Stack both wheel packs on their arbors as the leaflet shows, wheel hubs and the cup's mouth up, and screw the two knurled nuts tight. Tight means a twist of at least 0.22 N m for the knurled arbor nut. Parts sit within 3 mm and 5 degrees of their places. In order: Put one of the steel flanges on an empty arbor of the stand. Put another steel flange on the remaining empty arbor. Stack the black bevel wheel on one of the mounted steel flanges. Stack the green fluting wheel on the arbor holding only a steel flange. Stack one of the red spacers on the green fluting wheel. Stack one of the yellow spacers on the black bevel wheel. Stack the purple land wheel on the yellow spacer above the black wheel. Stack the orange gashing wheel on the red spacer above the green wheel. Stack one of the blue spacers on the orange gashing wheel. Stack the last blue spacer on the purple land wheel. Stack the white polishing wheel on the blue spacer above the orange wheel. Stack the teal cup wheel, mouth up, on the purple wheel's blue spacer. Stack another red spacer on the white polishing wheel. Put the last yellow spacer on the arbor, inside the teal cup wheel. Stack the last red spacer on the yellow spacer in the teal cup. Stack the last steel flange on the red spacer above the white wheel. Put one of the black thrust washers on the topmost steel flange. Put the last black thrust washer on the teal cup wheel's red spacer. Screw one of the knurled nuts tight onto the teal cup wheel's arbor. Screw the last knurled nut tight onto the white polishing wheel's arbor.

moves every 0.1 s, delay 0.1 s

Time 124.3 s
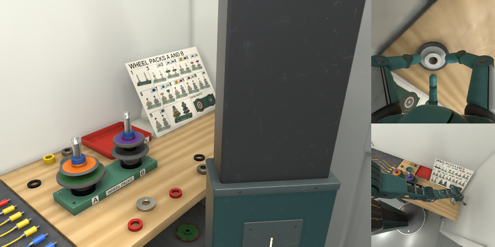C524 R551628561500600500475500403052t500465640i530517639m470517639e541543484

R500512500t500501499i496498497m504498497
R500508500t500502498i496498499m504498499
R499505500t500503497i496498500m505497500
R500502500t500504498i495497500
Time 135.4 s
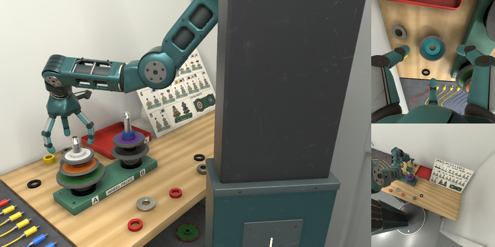C524 R409611461500600500544500410108t500438653i554531653m446531653e482545436

hold
hold
hold
hold
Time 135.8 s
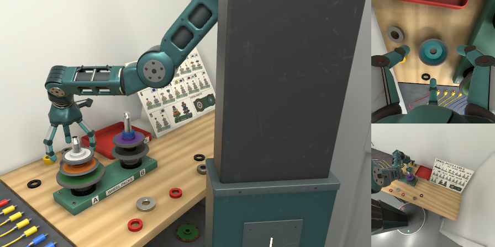C524 R409614461500600500544500410108t500438653i554531653m446531653e482545436

hold
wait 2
R501507500t500506500i496498500m504498500
R501513501
R501516501
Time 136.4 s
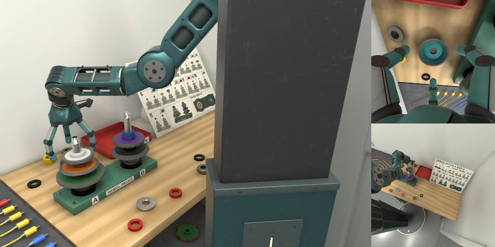C524 R410616461500600500545500410103t500441653i552530653m448530653e482545436

R499515500i496498500m504498500
R500513500i496498500m504498500
R500510500i496498500m504498500
R501507500t500502500i496498500m504498500
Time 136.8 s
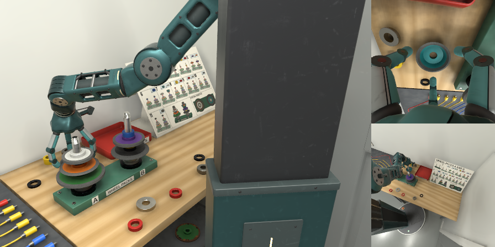C524 R410622461500600500545500410095t500444653i548528653m452528653e480543437

R500504500t500503500i496498500m504498500
R500502500t500504500i496498500m504498500
Rt500504500i496498500m504498500
Rt500505500i496498500m504498500
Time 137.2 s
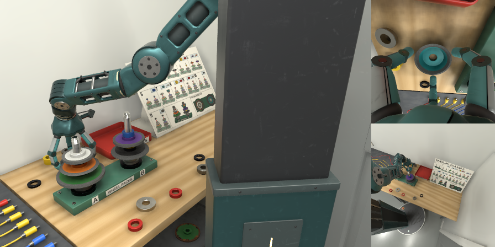C524 R410623461500600500544500410086t500447653i544525653m456525653e479542437

Rt500505500i496497500m504497500
Rt500505500i496497500m500500499
Rt500505500i500500499m499500500
Rt500502499i497498499m503498499
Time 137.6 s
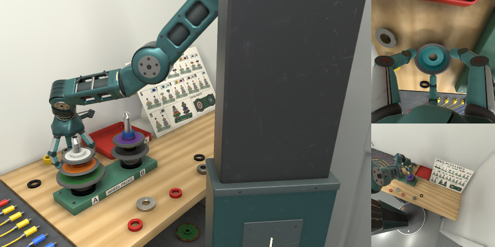C524 R410623461500600500544500410080t500453653i541524652m457525653e479543437

Rt500505499i492495499m509495499
hold
Rt500505499i492495499m508495499
Rt500506499i492495499m508495499
Rt500506499i491495499m508495499
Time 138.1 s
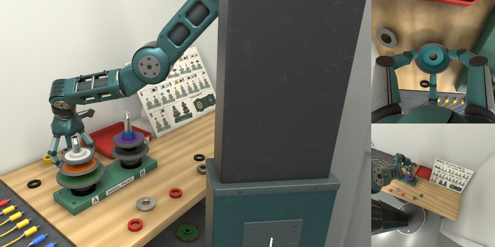C524 R410623461499600500545500410068t500457652i536521652m464521652e479542437

Rt500506500i491495499m509495499
Ri490494498m510494498
Rt500505499i489494498m511494498
Rt500506498i488493497m512493497
Rt500507498i486492497m513492497
Rt500508498i485491496m514492496
Rt500509498i484491496m516491496
